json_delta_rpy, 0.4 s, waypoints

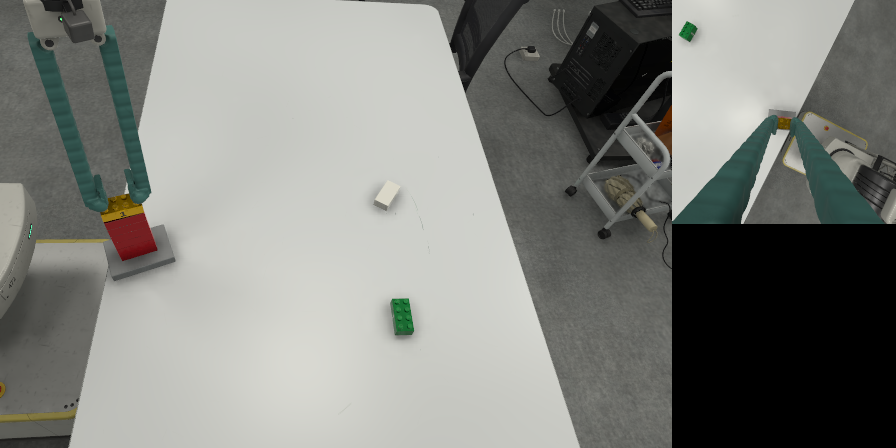R 533 -79 188, -3 -15 -99, -94 -34 8, 33. Camera 785 -589 825, 12 56 -82, 99 -7 10

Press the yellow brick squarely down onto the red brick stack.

{"arm": {"position": {"x": -2.8, "y": -2.0, "z": 1.5}, "rotation": {"roll": -0.5, "pitch": 0.0, "yaw": 0.4}}}
